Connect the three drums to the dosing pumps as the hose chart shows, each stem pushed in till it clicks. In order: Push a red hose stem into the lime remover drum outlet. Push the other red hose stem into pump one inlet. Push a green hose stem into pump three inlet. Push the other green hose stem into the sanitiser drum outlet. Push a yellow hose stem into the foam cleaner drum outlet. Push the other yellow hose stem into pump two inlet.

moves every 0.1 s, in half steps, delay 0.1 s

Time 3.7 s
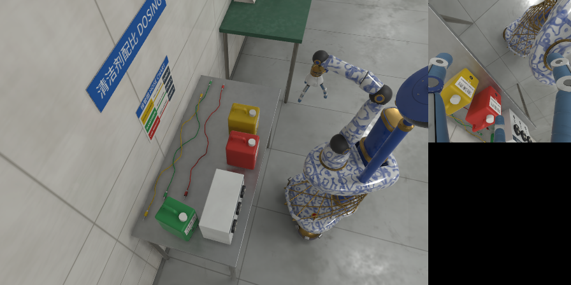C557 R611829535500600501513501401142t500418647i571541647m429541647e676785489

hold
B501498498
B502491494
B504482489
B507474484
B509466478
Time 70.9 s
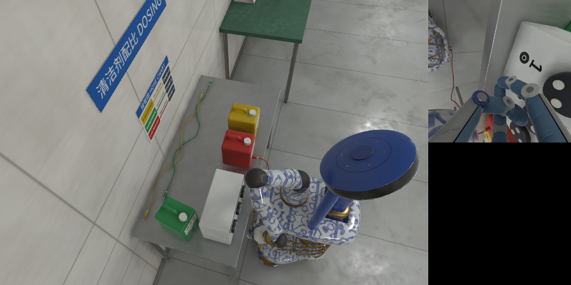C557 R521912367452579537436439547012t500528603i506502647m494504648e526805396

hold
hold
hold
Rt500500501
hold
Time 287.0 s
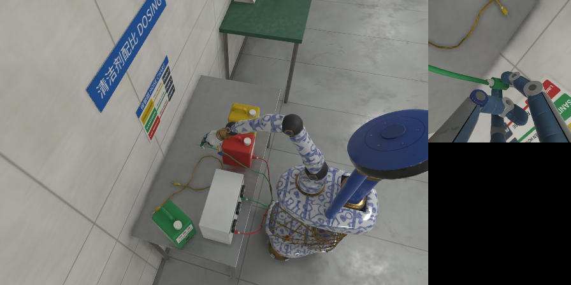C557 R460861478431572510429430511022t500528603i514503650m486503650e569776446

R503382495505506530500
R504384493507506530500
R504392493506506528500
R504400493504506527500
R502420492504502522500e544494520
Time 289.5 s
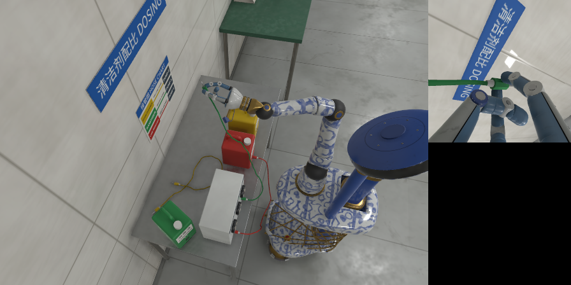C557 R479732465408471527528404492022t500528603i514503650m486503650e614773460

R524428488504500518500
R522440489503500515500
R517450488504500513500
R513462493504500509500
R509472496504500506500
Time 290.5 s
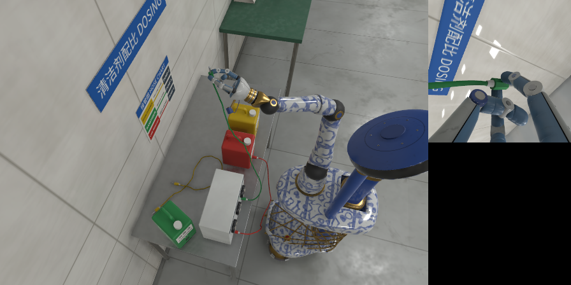C557 R487710461415454525544411487022t500528603i514503650m486503650e613772460

hold
hold
hold
hold
hold
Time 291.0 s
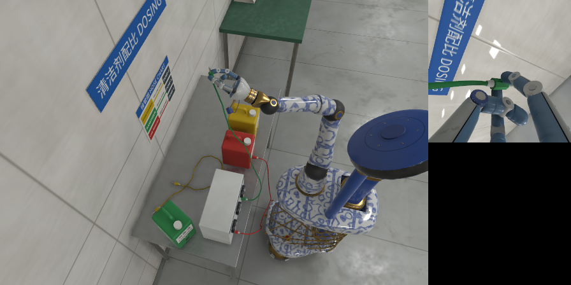C557 R487710461415454525544411487022t500528603i514503650m486503650e613773460

hold
hold
hold
hold
B500503500
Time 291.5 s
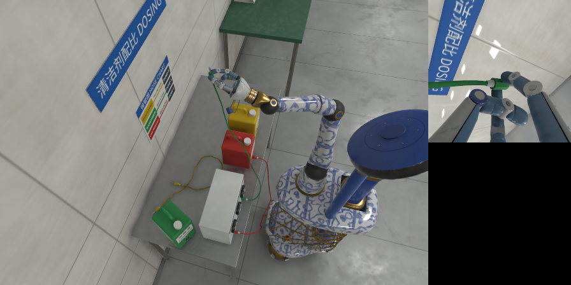C557 R487710461415454525544411487022t500528603i514503650m486503650e613773460

B499509500
B498516500
B497522500
B496528500
B495533500
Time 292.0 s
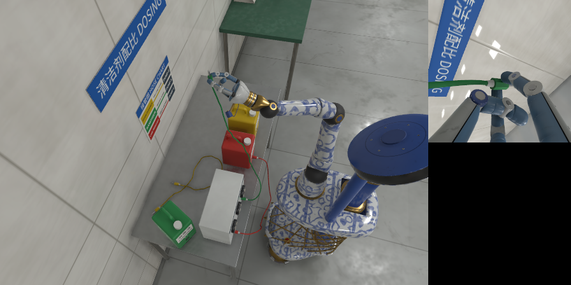C557 R486710455415454525544411487022t500528603i514502650m486503650e612773454

B495538500
B494542500
B494546500
B493548500
B493550500
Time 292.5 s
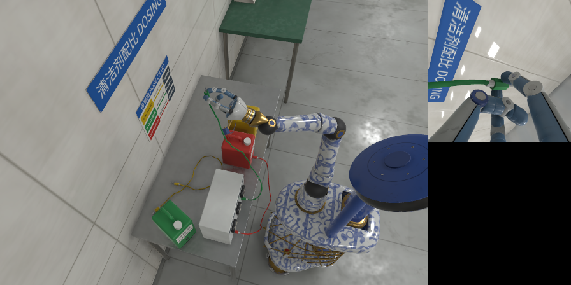C557 R483710435415454525544411487022t500528603i514502650m486503650e609773434

B493550500
B494550500
B494548500
B493547500
B493544501
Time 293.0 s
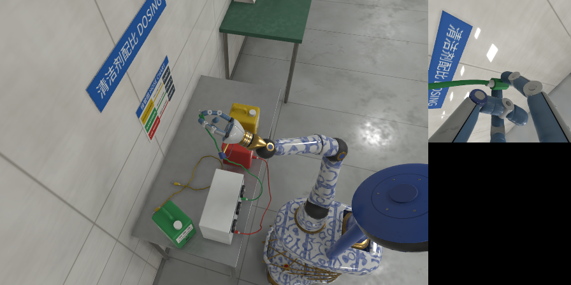C557 R478710409415454526544411487022t500528603i514502650m486503650e604773408

B495540501
B496535500
B496529500
B496524500
R504498502499500502500 B497518500
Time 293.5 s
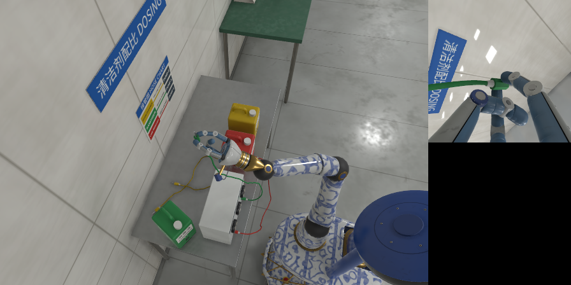C557 R475710389415454525544411487022t500528603i514502650m486503650e601772388

B499512500
R500500504
hold
hold
hold
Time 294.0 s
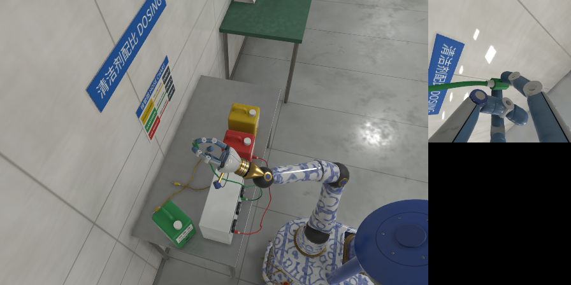C557 R475710383415454526545411487022t500528603i514502650m486503650e600773383

hold
hold
hold
hold
hold
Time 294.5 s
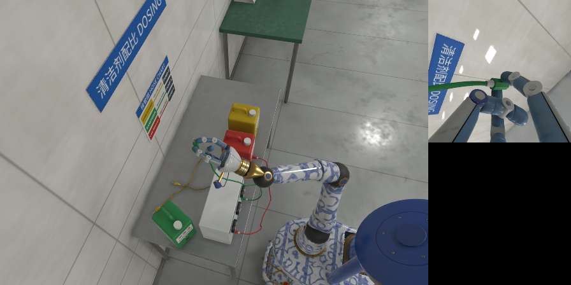C557 R475710383415454526545411487022t500528603i514502650m486503650e600773383

hold
R501506494500504500500
R500514487499510497500
R497524479498514495500
R498530472498518495500
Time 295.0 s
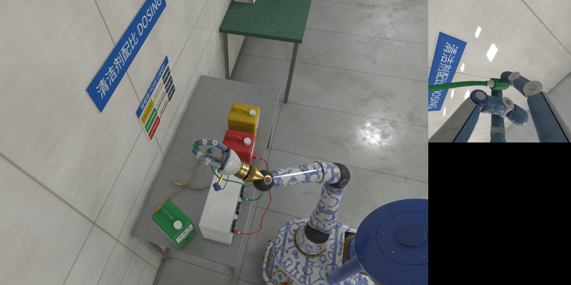C557 R475712382416455529543411486022t500528603i514502650m486503650e601772381

R498540465498524495500
R499548457496526494500e478490473
R499560448494528490500e464492482
R503572445493532487500e455492479
R506582440491532487500e452490467
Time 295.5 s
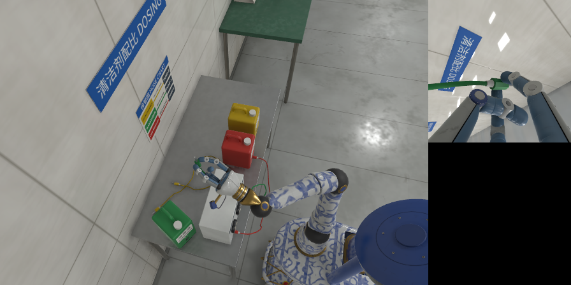C557 R475725372421462549533408480022t500528603i514502650m486503650e597769375

R509588435488530485500e452490458
R510592436486526484500e457490451
R513594439486522484500
R517598444484516483500
R518600446482512482500
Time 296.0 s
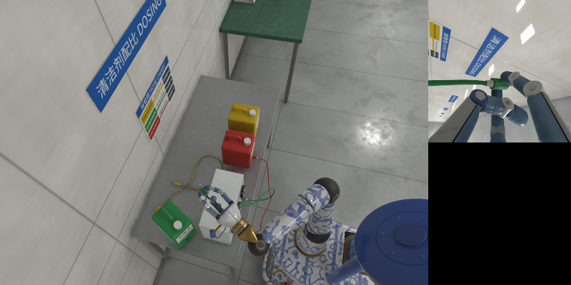C557 R478750356430478568516403484022t500528603i514502650m486503650e586767364

R517602453480508481500
R518600455479504480500
R519602458479502480500
R517602462479500480500
R513606462479498480500
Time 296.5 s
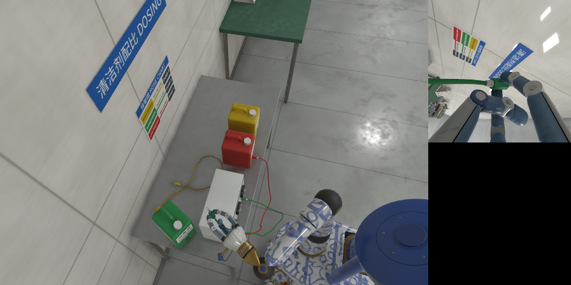C557 R482778344432501573499400500022t500528603i514502650m486503650e585766352

R511606465477496479500
R508608471478496477500
R504608475478496477500
R499610479478494477500
R496610482479492476500
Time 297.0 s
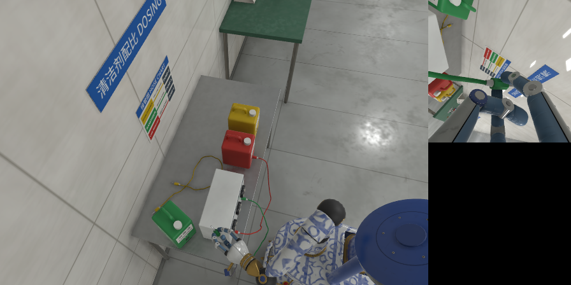C557 R484807335432526569481403518022t500528603i514502650m486503650e586766343

R493608487480492474500
R488606492480492474500e496506469
R485596495482492478500
R485588499484492478500
R487576500485492481500
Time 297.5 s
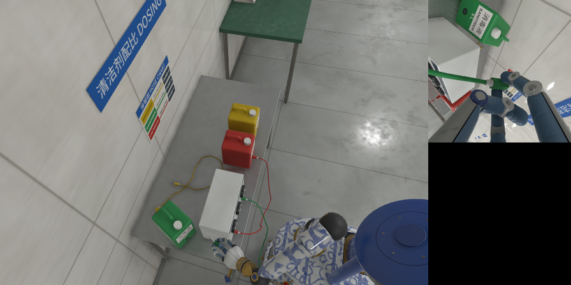C557 R481835332436549559461413530022t500528603i514502650m486503650e586768331

R487568503488492483500
R487556503489494486500
R490546502492494489500
R493534501494496490500
R495524502495496493500
